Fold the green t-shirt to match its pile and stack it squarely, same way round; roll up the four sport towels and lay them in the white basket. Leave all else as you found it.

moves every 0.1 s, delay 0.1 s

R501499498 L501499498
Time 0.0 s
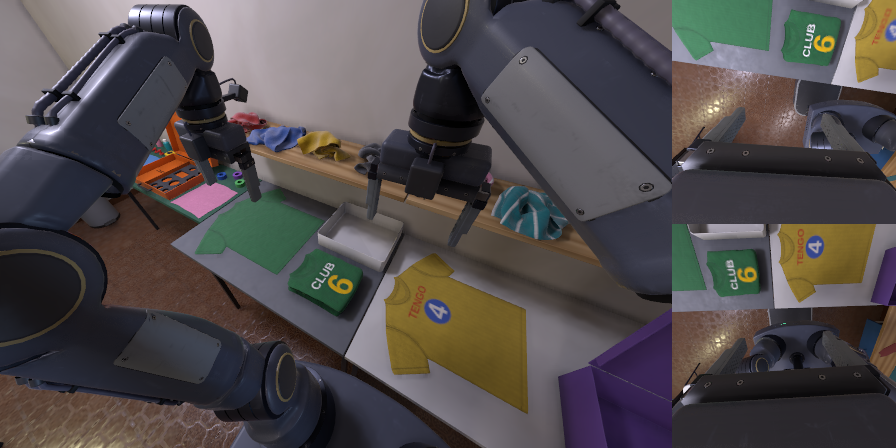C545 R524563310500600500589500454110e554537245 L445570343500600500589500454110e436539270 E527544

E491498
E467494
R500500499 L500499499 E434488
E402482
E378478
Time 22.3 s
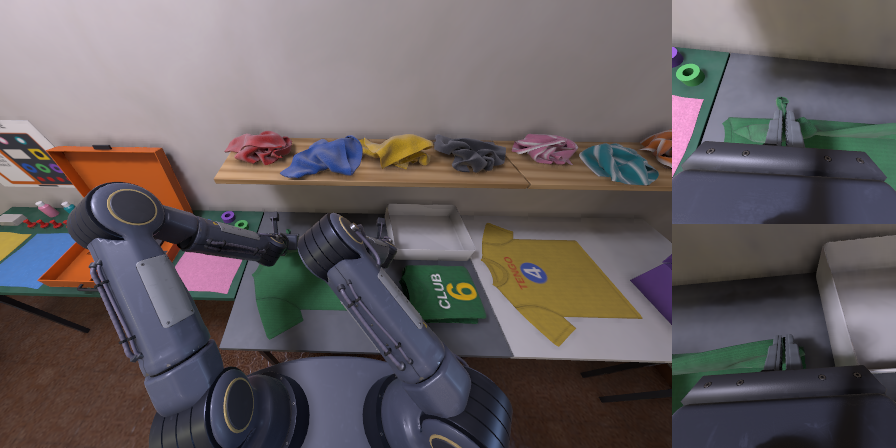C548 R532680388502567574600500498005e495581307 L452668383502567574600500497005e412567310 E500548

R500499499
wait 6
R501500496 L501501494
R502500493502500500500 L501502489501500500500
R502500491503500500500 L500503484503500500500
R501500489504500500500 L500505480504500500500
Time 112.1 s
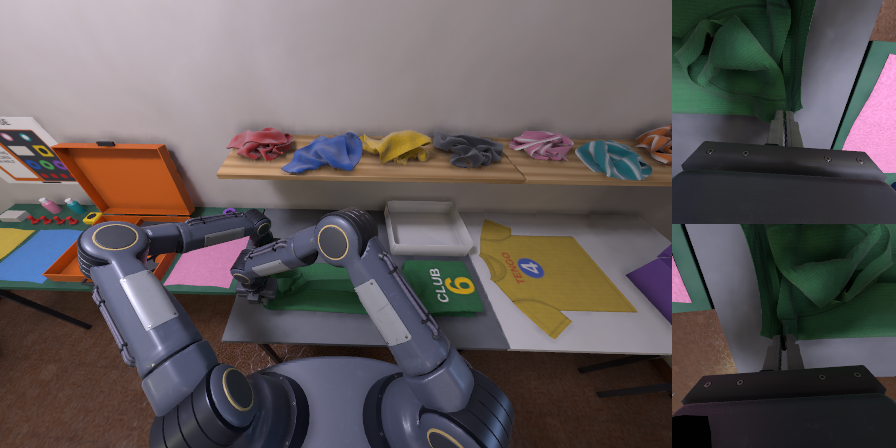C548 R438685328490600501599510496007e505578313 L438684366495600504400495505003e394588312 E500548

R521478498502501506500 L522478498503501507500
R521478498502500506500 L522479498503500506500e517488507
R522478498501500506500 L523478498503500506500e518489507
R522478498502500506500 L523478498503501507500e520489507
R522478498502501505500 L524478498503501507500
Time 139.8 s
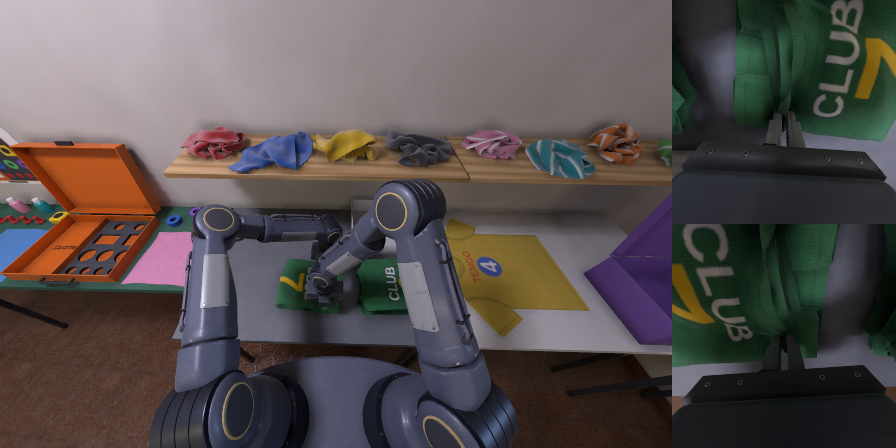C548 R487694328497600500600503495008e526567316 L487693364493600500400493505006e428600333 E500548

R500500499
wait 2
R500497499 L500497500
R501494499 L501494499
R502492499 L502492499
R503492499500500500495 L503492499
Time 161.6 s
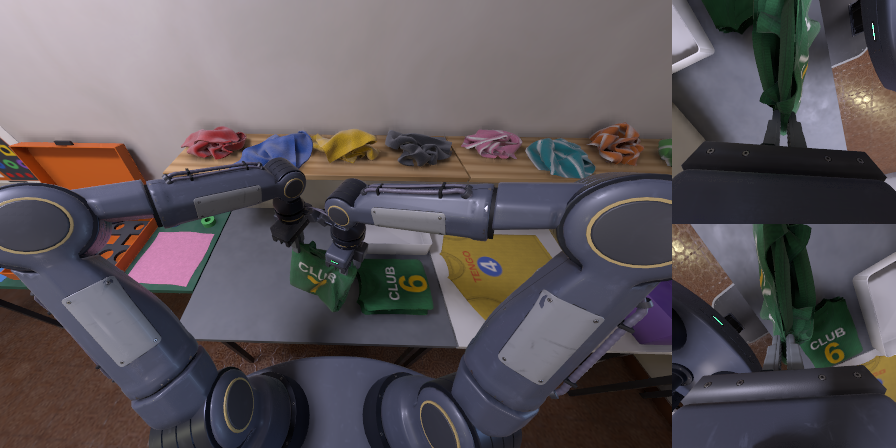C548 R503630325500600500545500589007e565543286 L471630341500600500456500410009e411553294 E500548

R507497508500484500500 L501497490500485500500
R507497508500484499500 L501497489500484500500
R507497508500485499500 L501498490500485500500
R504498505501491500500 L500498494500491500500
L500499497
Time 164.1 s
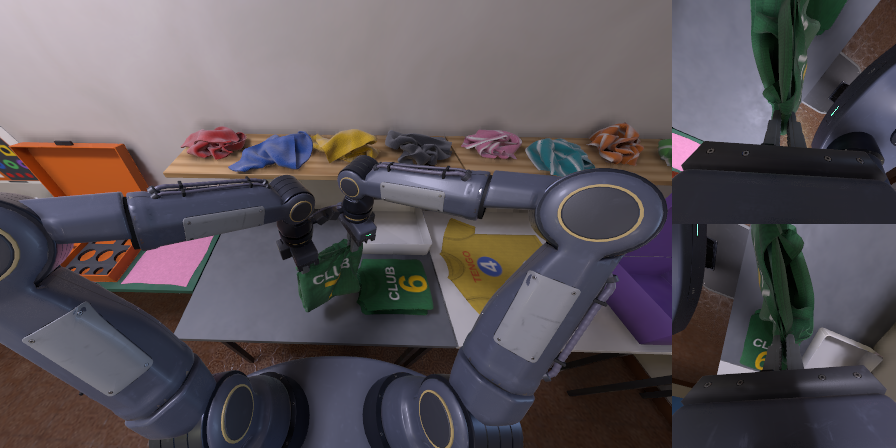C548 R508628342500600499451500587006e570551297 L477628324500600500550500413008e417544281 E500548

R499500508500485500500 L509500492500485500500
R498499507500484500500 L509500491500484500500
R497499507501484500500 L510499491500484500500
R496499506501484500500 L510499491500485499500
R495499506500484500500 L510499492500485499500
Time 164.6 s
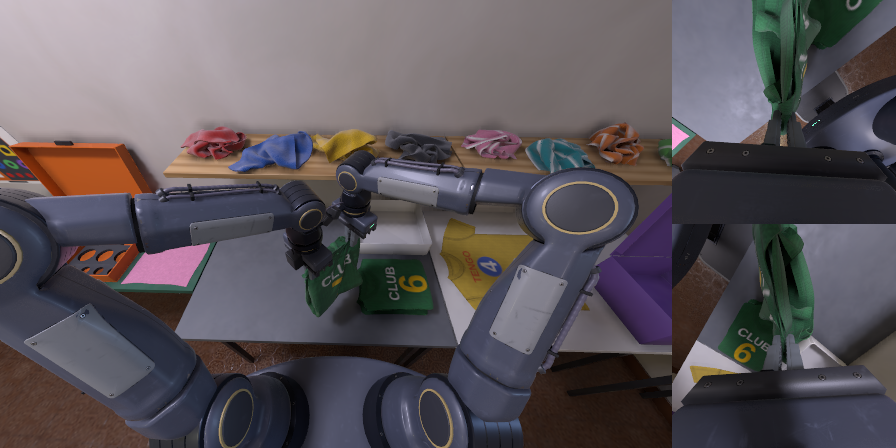C548 R507628346500600500428500569006e569554301 L482628320500600500572500431008e419543280 E500548

R495499505500484500500 L511499493500484500500e504501506
R495500504500485500500 L512499494500484500500
R496500504501485500500 L511500494500484500500
R495499503501484500500 L512499494500484500500
R495499503500484500500 L512499495500484500500
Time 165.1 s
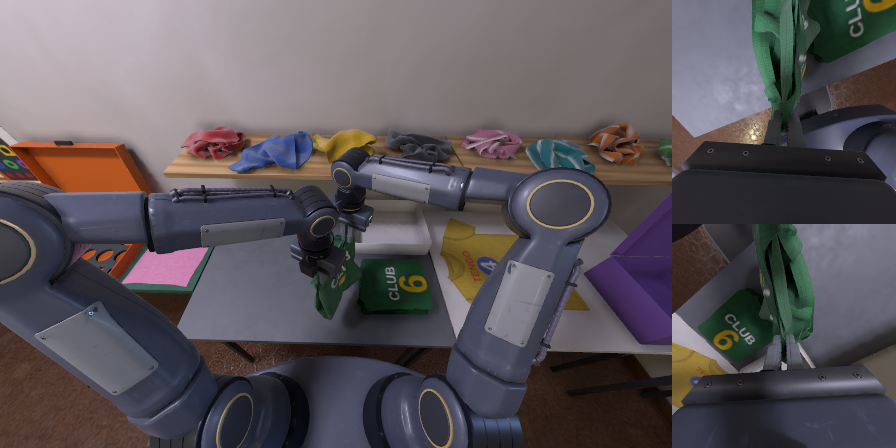C548 R504629349500600500412500547006e568556305 L487628317500600500588500453008e422543282 E500548

R495499503500485500500 L512500496500485500500
R494499502500484500500 L512500496500485500500
R494499501500484500500 L512499496500485500500
R493499501500484500500e498508509 L513499497500484499500
R493499501501485500500 L513499497500485499500
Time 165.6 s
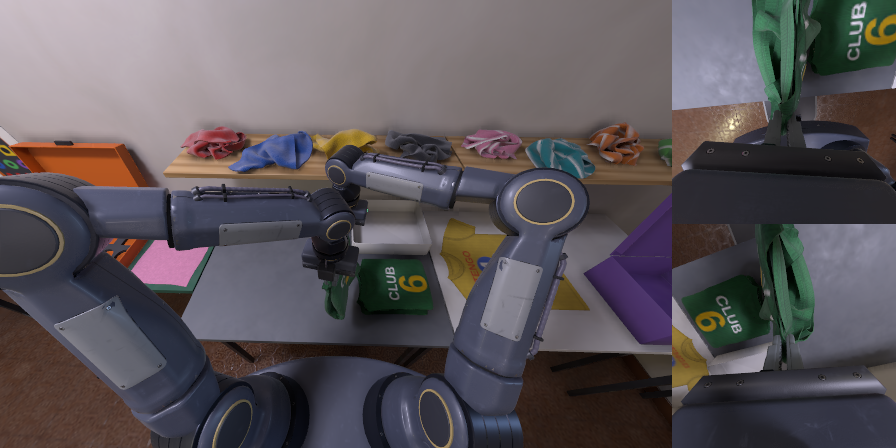C548 R501628350500600499401500516006e567560309 L495628315500600500599500484008e427542285 E500548

R495500500500488500500 L510499498500487500500
R496499499500491500500 L507500498500491500500
L504500499
L502499499500499500500
L500499499
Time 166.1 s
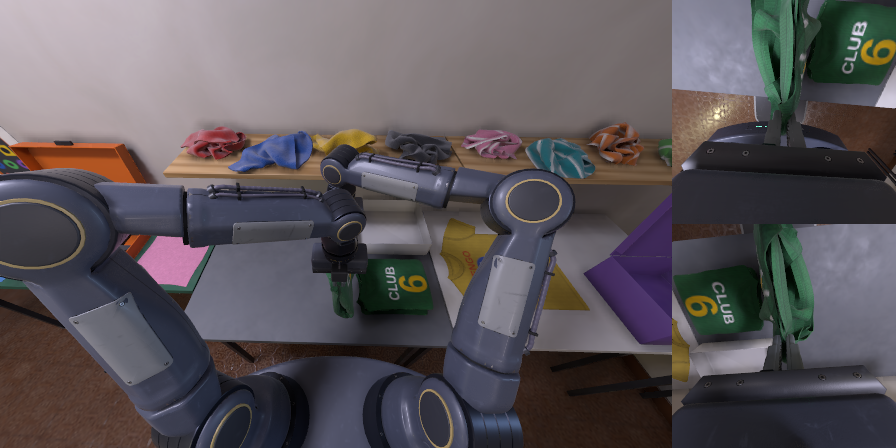C548 R499628351500600500400500503006e566561311 L498628315500600500600500497008e430542287 E500548

hold
hold
hold
hold
hold
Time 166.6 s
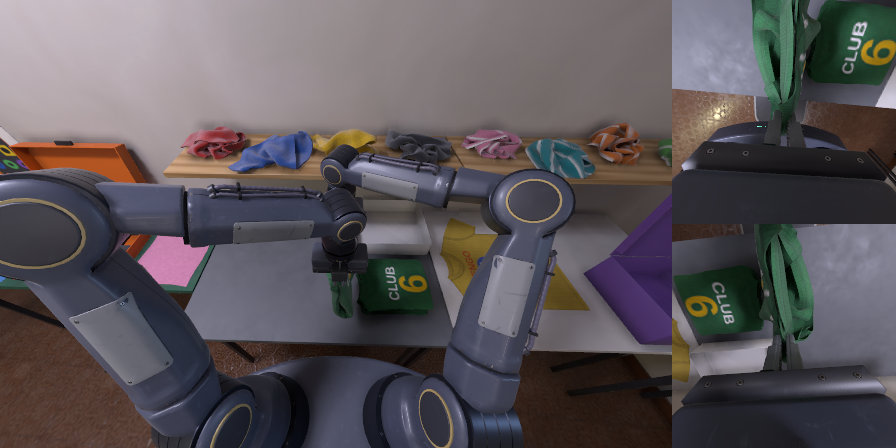C548 R499628351500600500400500503006e566561311 L498628315500600500600500497008e430542287 E500548

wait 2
B500498500
B500489500
B500475500
B499461500
B499450500
R502499499 B499442500
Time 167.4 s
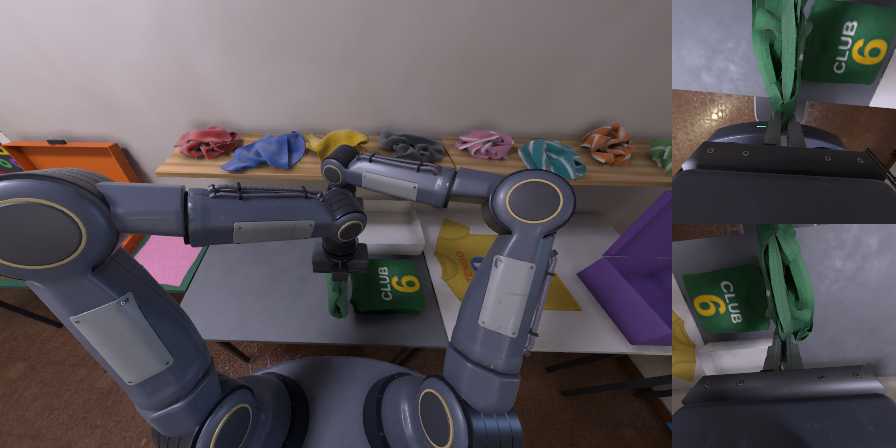C548 R500628351500600499400500503006e570561310 L499628315500600500600500497008e434543287 E500548

B499440500
B499443500
B500448500
B500456500
B499469500
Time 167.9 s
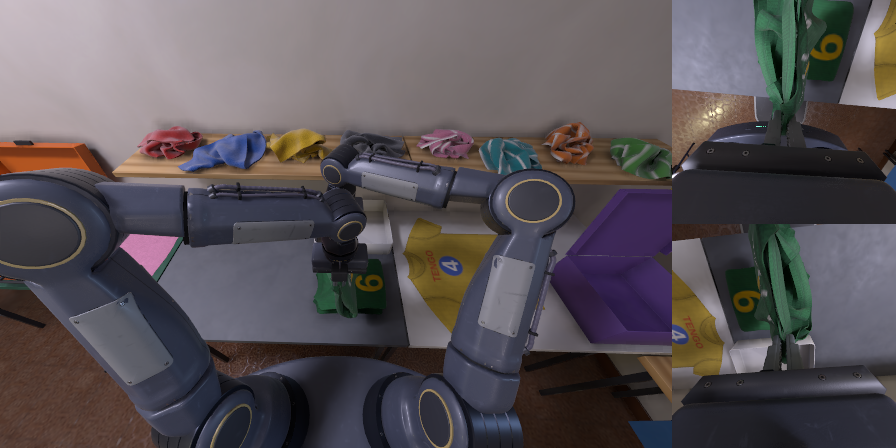C548 R499628351500600500400500503006e566561311 L498628315500600500600500497008e430542287 E500548

B499483500
hold
hold
hold
hold
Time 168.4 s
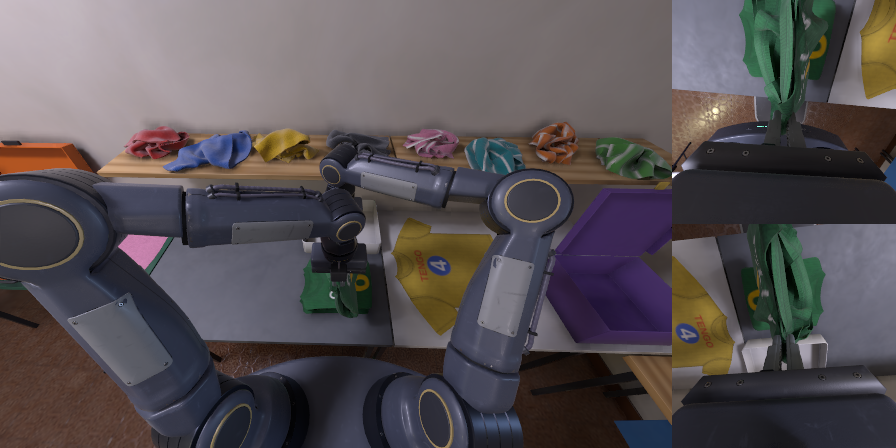C548 R499628351500600500400500503006e566561311 L498628315500600500600500497008e431542287 E500548

hold
hold
hold
hold
hold
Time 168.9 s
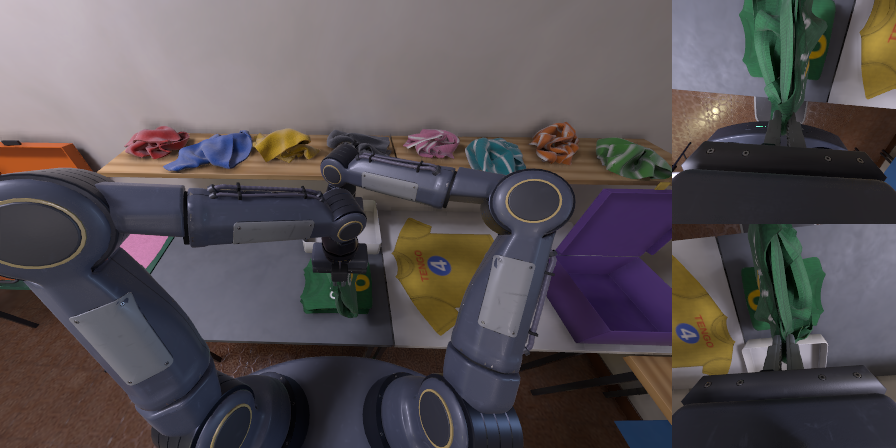C548 R499628351500600500400500503006e566561311 L498628315500600500600500497008e430542287 E500548

hold
hold
hold
hold
hold
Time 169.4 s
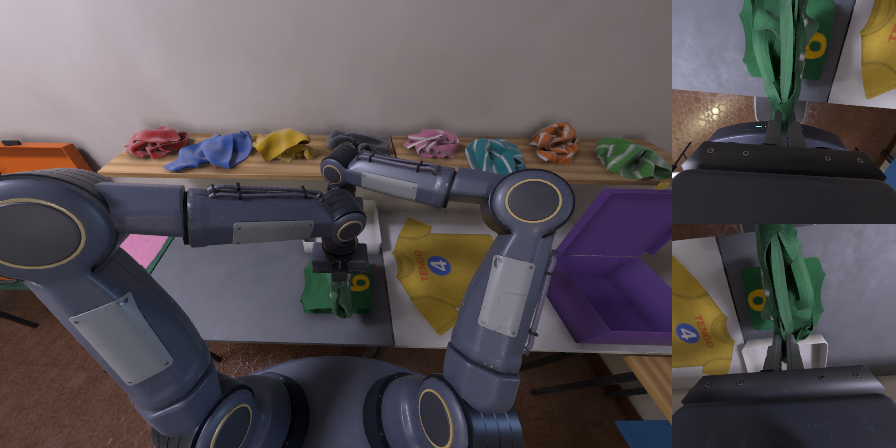C548 R499628351500600500400500503006e566561311 L498628315500600500600500497008e430542287 E500548

hold
hold
hold
hold
hold
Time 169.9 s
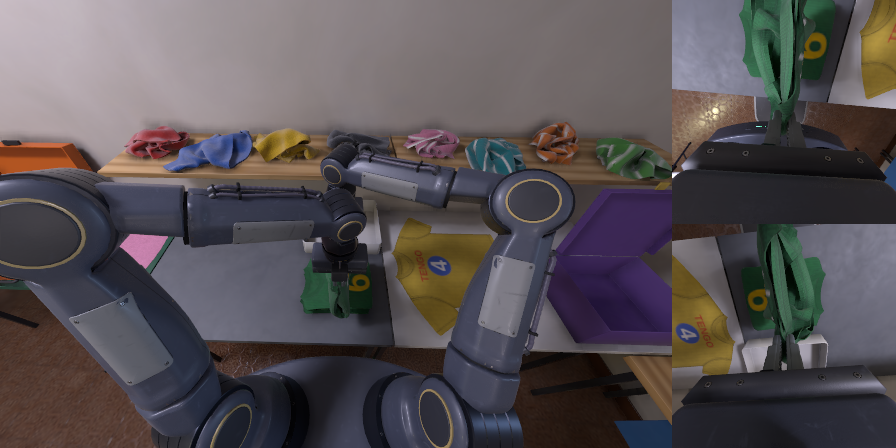C548 R499628351500600500400500503006e566561311 L498628315500600500600500497008e430542287 E500548

hold
hold
hold
hold
hold
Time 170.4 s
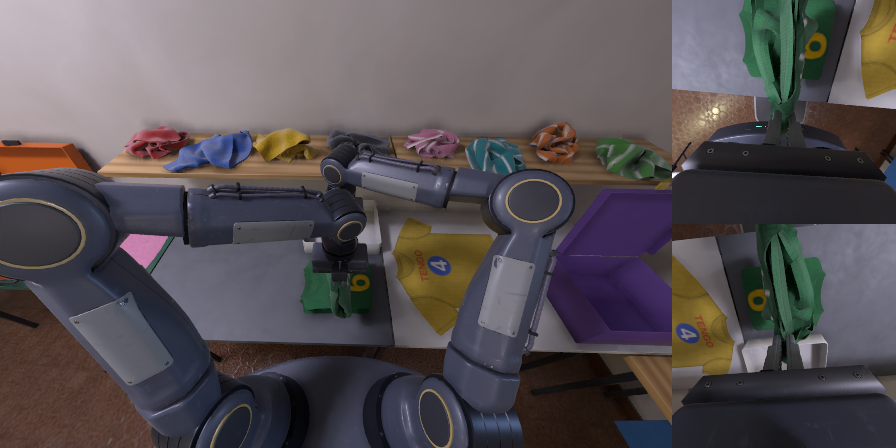C548 R499628351500600500400500503006e566561311 L498628315500600500600500497008e430542287 E500548

hold
hold
hold
R504499501501500500500 L504499501501500500500
R509499504503500500500 L509500504
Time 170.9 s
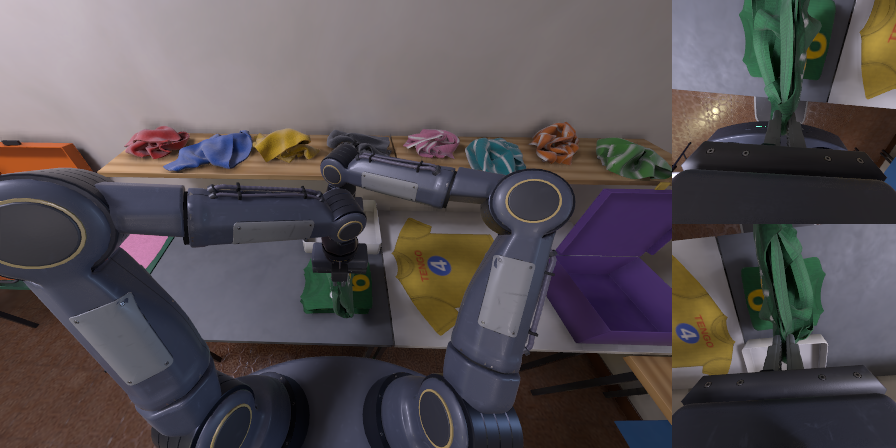C548 R499628351500600500400500503006e566561311 L498628315500600500600500497008e430542287 E500548

R514500507504500500500 L514500507502500500500
R516501508505500500500 L516501508503500500500
R517501508506499500500 L516501508504500500500
R516501508506499500500 L516502508504500500500
R514502507506500500500 L515503507504500500500
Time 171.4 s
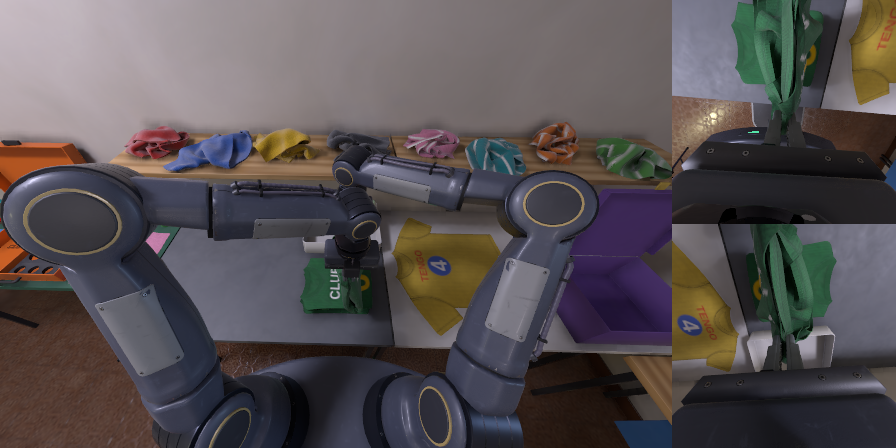C548 R506629355500600507400499503006e571559307 L505629319500600504600500497007e436544291 E500548

R513503507506500500500 L514503506503500499500
R513503506505500500500 L513503505503499499500
R512504505504500499500 L511504505503499500500
R511508504 L511509504502500500500
R510512503501500500500 L510512503
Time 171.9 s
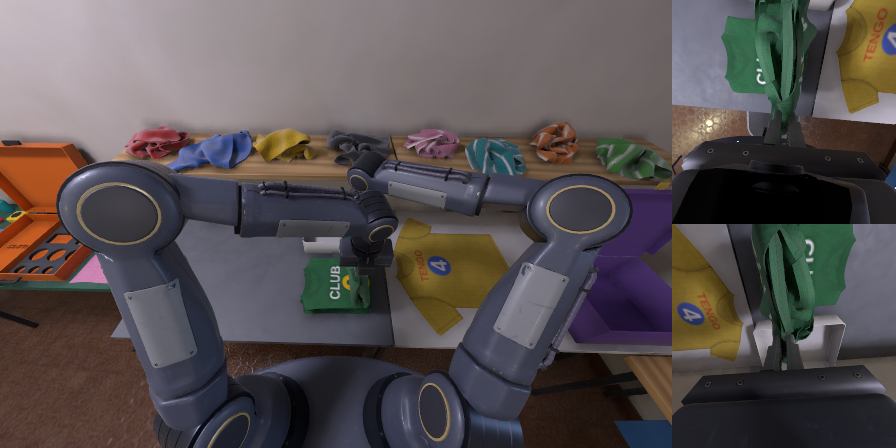C548 R514631359500599517400500503006e575558303 L513631323500599510600501498007e443545295 E500548

R506514502 L506514502
R502515501 L502515501
R495515500 L496515499
R491514500 L491514499
R488513499 L488513499
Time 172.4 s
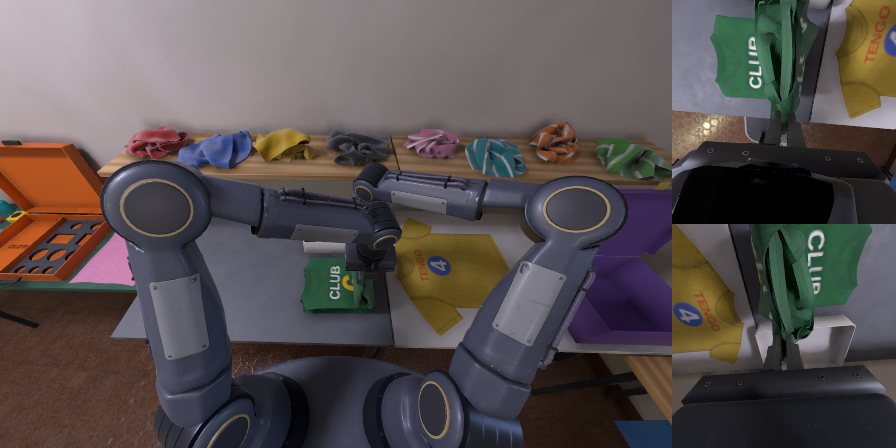C548 R515640360500599517400500503006e576561306 L514640324500599510600500497007e446548299 E500548

R488514499 L487513499
R488513499 L488513499
R488512499 L488512499
R488512499500499500500 L488512499499500500500
R488512499 L488512499e493504506
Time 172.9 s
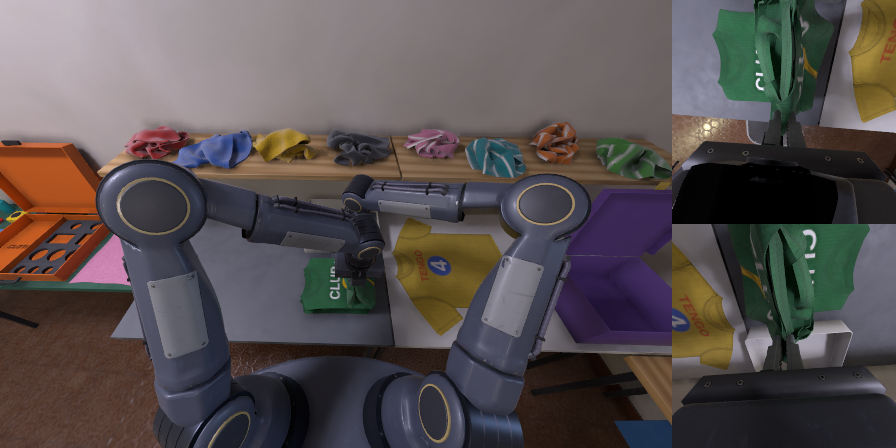C548 R509647360500599517400500503006e571564311 L508647324500599510600500497007e444548300 E500548

R488511499499500500500 L488512499
R488511499 L488511499
R490509499 L490509498499500500500
R492506499e496508507 L492506498
R496502499e499506505 L496503499
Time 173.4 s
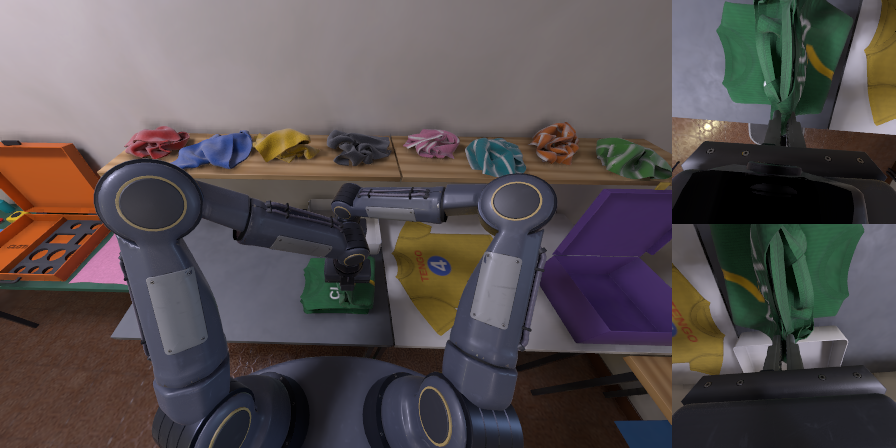C548 R504653360500599516400500503006e568567315 L503653324500600509600500497007e441549301 E500548

Re500502502
hold
hold
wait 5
R497502499499500500500 L497502499
R494505499498500500500 L494505499
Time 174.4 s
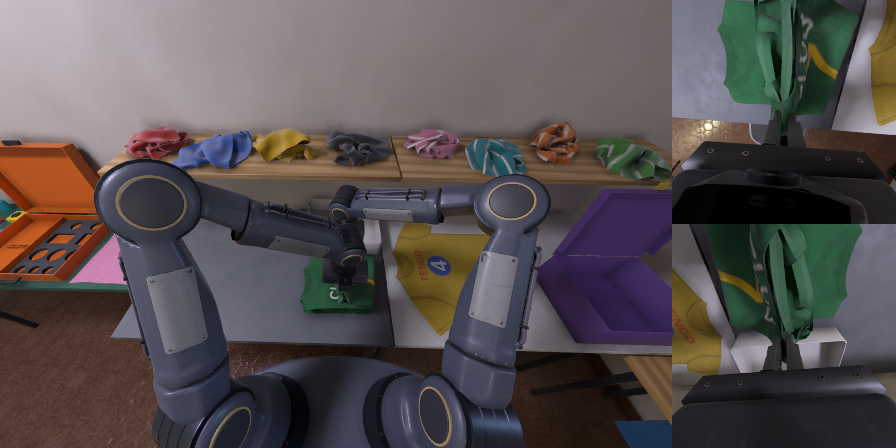C548 R503654360500599516400500503006e567568317 L502654324500600509600500497007e441549301 E500548

R490508500497500500500 L490508499499499500500
R488511499497499500500 L488510499498499500500
R488512499497499500500 L488512500498500500500
R488512499497500500500 L488513499498500500500
R488513499496500500500 L489513499
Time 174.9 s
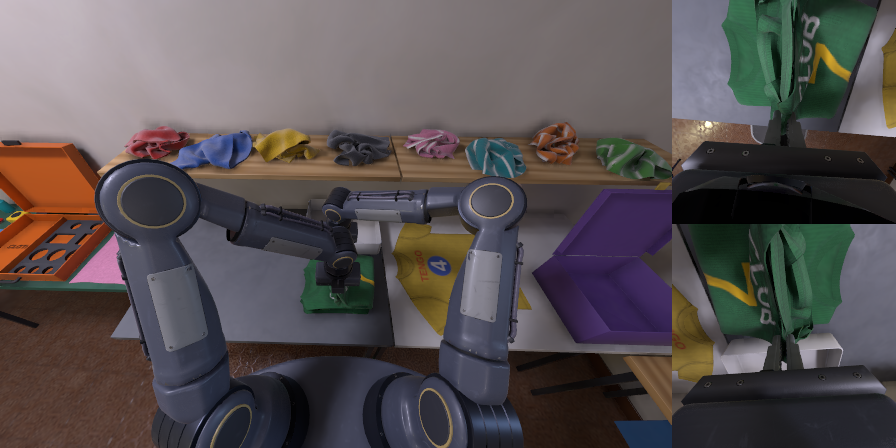C548 R498659360500599511400500502006e563572321 L497659324500600506600500498007e439550303 E500548

R489513499496499500500 L489513499498499500500
R490514500497499500500 L490513499
R490514500498500500500 L491514500499500500500
R491514500498500500500 L492514500499500500500
R491514500498500501500 L492515499498499500500
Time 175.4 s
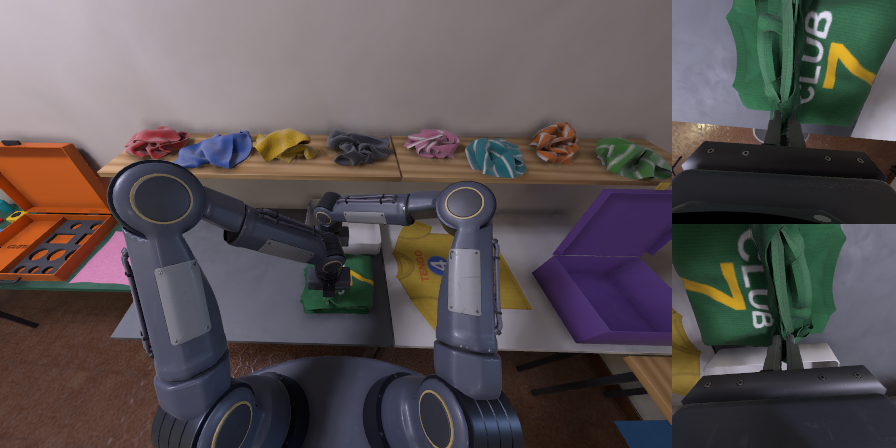C548 R492666360500600504400500502006e557579326 L491666324500600503600500498007e438553306 E500548

R492515499498499501500 L492515499
R493515499498499500500 L493515500499500500500
R494513499 L495513499
R496509499 L496509499
R498504500500500500500 L498505499
